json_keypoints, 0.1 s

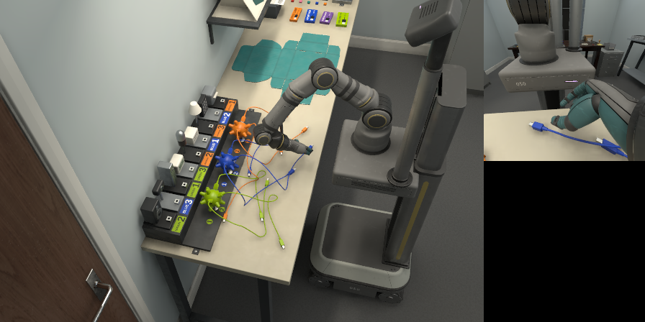R 295 74 67, -28 -64 -72, -91 42 -3, 14, tips 12 21 105, 13 58 105, 6 37 63. Base. Camera 105 1312 1491, 23 -60 -77, -96 -27 -7
{"arm": {"points": [328.4, 150.6, 152.5, 310.2, 66.7, 67.0, 279.7, 80.9, 66.2], "thumb": [12.2, 21.0, 104.6], "index": [12.5, 58.0, 105.4], "middle": [5.6, 36.7, 62.6]}, "base": [0.0, 0.0, 0.000]}

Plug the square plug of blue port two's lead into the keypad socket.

{"arm": {"points": [328.7, 145.3, 135.6, 310.2, 61.4, 50.2, 279.2, 75.0, 50.2], "thumb": [12.1, 20.4, 104.4], "index": [12.2, 57.7, 105.3], "middle": [5.5, 36.7, 62.6]}, "base": [-0.1, 0.1, 0.000]}
